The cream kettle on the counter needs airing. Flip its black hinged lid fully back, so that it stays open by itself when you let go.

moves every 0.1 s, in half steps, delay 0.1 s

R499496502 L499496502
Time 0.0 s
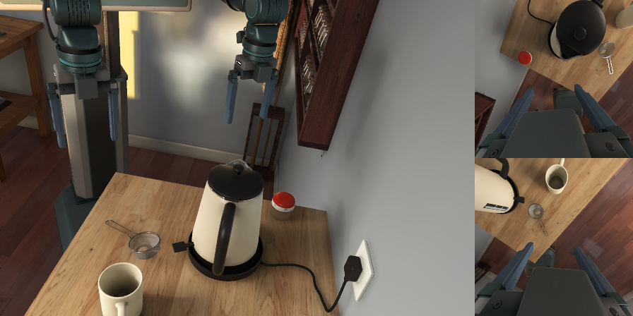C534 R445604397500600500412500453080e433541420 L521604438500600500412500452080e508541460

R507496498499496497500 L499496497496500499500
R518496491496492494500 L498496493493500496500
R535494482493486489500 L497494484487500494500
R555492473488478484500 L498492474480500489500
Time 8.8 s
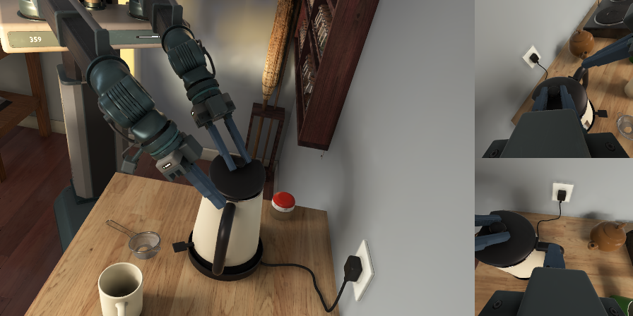C534 R509616377571570491488500401000e453572406 L519611403556561444419528449024e477572463

R442488458499510496500 L496476480515496473500
R440492458499510497500 L497478478517496474500
R437494455500512500500 L497480478521496473500
R436494456500512500500 L495482477525498474500
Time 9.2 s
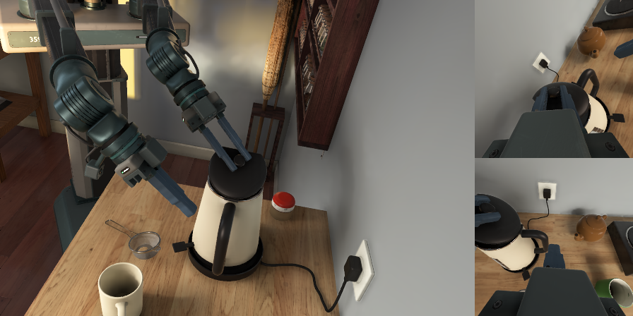C534 R496615368572567485480500402000e440572401 L519607399569555453428549451024e470572454

R437496455500512500500 L495484475528498478500
R436496457500510500500 L495486475530496478500
R435496454500510500500 L495488475531496481500
R433496453500512500500 L495490475535498484500
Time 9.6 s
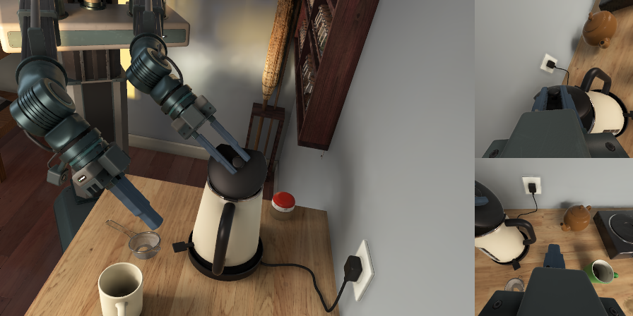C534 R483615358571567480472500404000e429572396 L519605394579551466439570462024e464572442

R435496454500512500500 L493492475536498486500
R435496454499512502500 L493494477537496489500
R436496452499512502500 L495496477537496491500
R437496455500512500500 L494496479533498494500
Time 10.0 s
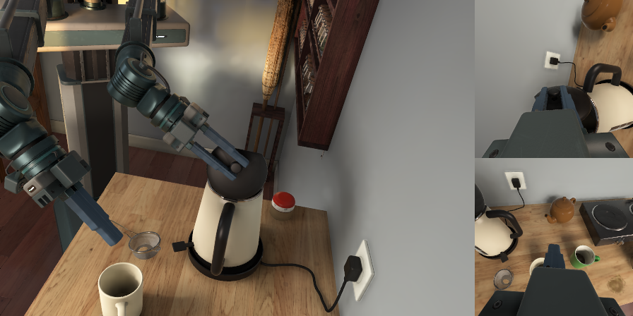C534 R469615348569568473464500407000e418572390 L518604389585550481447583481024e460572427

R450494465500508500500 L495496484527498496500
R465494478500506500500 L497496491520498498500
R483494493
R494494498 L498496499
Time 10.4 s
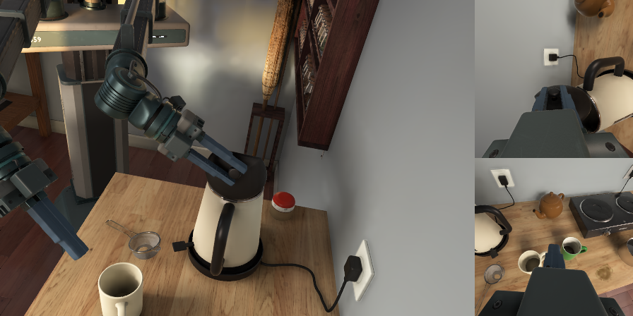C534 R459615341567567470459500409000e410572385 L518604386586550492449586496024e459572417

hold
hold
hold
hold
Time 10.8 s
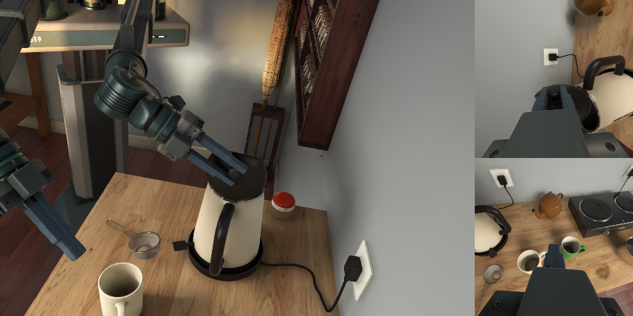C534 R459615341567567470459500409000e409572384 L518604385586550492449586496024e459572416

R501494503
R503494503
hold
hold
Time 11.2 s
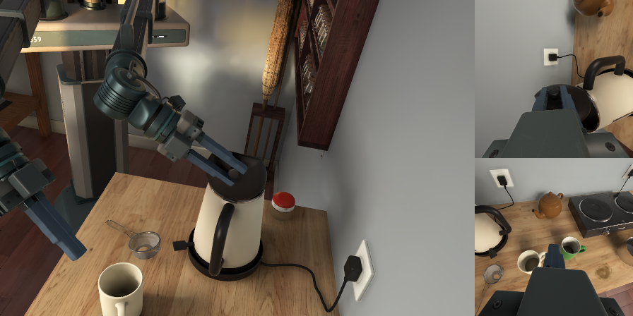C534 R459615341567567470459500409000e409572385 L517604385586550492449586496024e459572416

hold
L499496502500500500517
hold
hold
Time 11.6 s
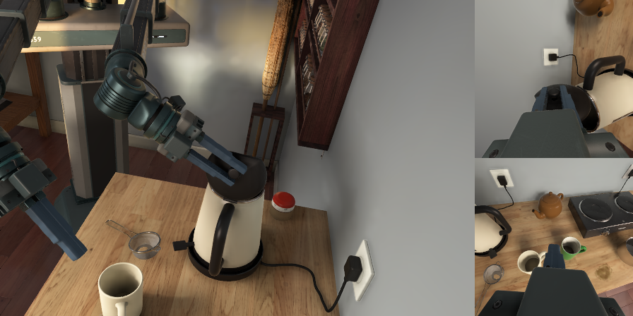C534 R459615341567567470459500409000e410572385 L517604385586550492449586496024e459572416

hold
hold
hold
R501494504500500500540 L492494498500502500500
R501494504500500500540 L476494488500506500500
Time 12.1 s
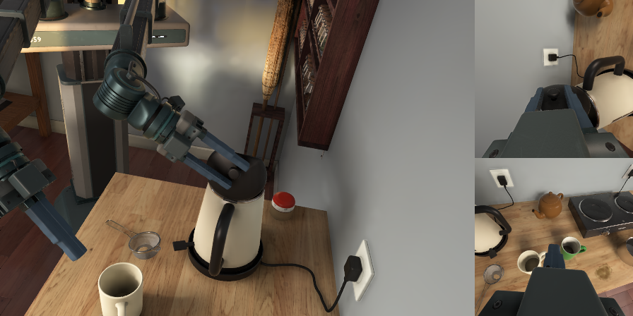C534 R459615341567567470459500409000e410572385 L517604385586550492449586496041e458572416

R499494502500500500540 L454494479500510500540
R499494502499500502540 L429496471500516500500
R499494502499500502540 L415496471500518500500
R501494503500500500540 L412494480500518500500
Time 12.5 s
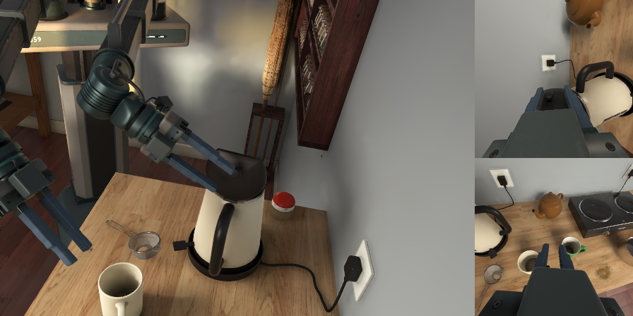C534 R459615341567567470459500409026e410572385 L508604381585550486449586500041e451572415

R501494503500500500539 L425496491498516499500
L446496499500514500500
L470496503500508500500
hold
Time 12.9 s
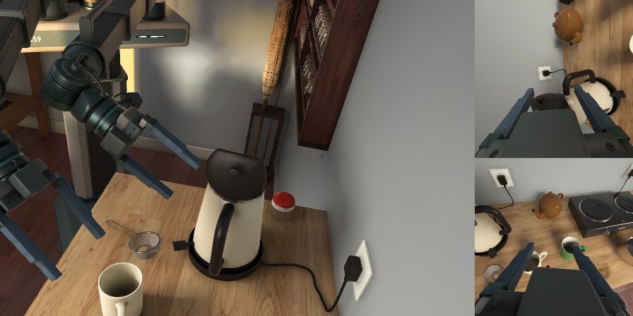C534 R459615341567568470459500409080e410572385 L493604377583550476450586506080e439572418

hold
hold
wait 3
L503494505
hold
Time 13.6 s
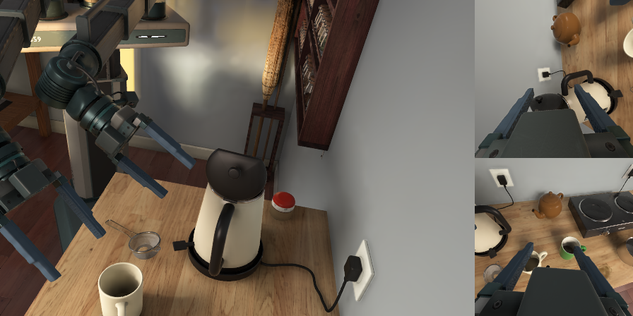C534 R459615341567568470459500409080e410572385 L491604377583550475450586507080e437572419

hold
hold
hold
hold
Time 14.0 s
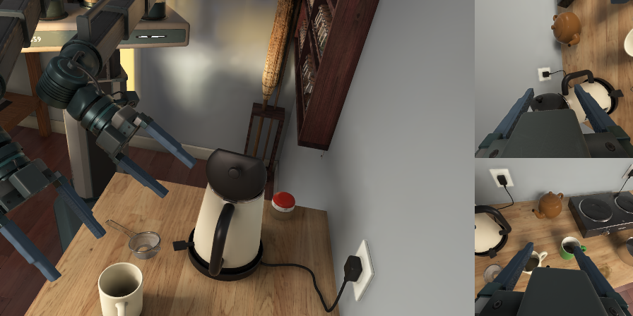C534 R459615341567568470459500409080e410572385 L491604378583550475450586507080e438572419

hold
hold
hold
hold
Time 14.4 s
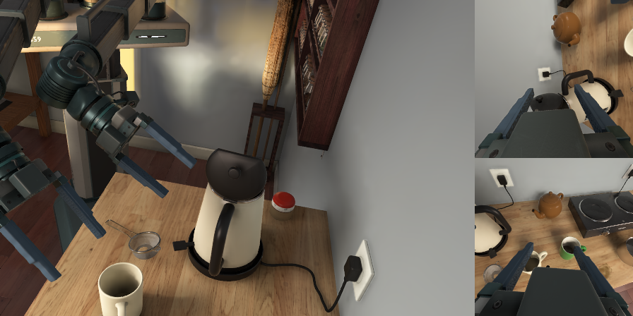C534 R459615341567568470459500409080e410572385 L491604378583550475450586507080e437572419

done
